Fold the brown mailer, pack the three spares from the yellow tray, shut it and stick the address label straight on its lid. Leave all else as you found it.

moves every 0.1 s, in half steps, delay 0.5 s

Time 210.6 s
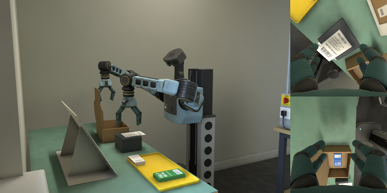C508 R431565691501600500594499533062t519461631i519539631m481539631r481461631e470534752 L479581580499600500404499528094t519555631i519445631m481445631r481556631e554540557

L565508380498536499500
L564510382498536499500
L564512382498536499500
L562512381498536499500
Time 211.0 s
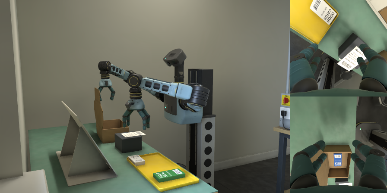C508 R431565691501600500594499533062t519461631i519539631m481539631r481461631e470534752 L490581559499600501412499548094t519555631i519445631m481445631r481556631e566547554

L562514381496536498500
L562516381496536498500e504502500
L562520381496536498500e499494502
L561522380498538499500
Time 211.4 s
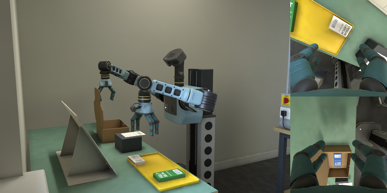C508 R431565691501600500594499533062t519461631i519539631m481539631r481461631e470534752 L501583538499600501424499566094t519555631i519445631m481445631r481556631e573552553

L558528381498538499500
L555532389496534498500
L538526423496524500500
L521514461
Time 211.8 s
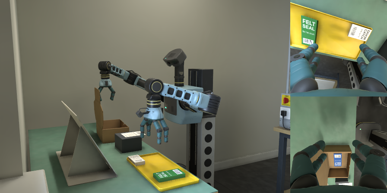C508 R431565691501600500594499533062t519461631i519539631m481539631r481461631e470534752 L511585517500600501440499580094t519555631i519445631m481445631r481556631e575552553

hold
L503498499
hold
L502498501498500499500
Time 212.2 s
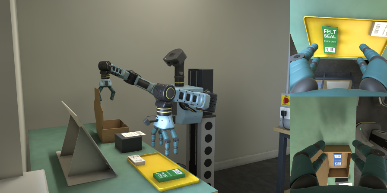C508 R431565691501600500594499533062t519461631i519539631m481539631r481461631e470534752 L520590497500600502458498591094t519555631i519445631m481445631r481556631e569551553

L502506501t500495500i500506500m500506500r500493500
L503540503t500489500i500512500m500512500r500487500
L507576505500498500500t500489500i500512500m500512500r500487500
L508594508t500489500i500512500m500512500r500487500
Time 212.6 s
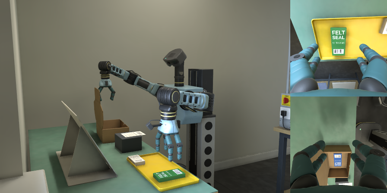C508 R431565691501600500594499533062t519461631i519539631m481539631r481461631e470534752 L521591494499600501461499592094t519555631i519445631m481445631r481556631e568551553

L507590505500496500500t500489500i500512500m500512500r500488500
L505570504t500489500i500512500m500512500r500488500
L503548503t500488500i500512500m500512500r500488500
L500528504i500507500m500508500r500493500
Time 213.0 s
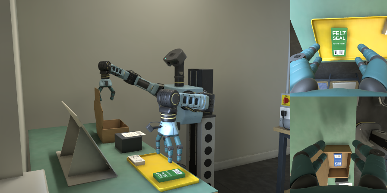C508 R431565691501600500594499533062t519461631i519539631m481539631r481461631e470534752 L521597494500600500461500592076t519547631i519454631m481453631r481546631e570553553

L501516503t500497499i500505499m500505499r500495499
Lt500496499i500510499m500509499r500492499
Lt500497499i500511498r500493499
hold
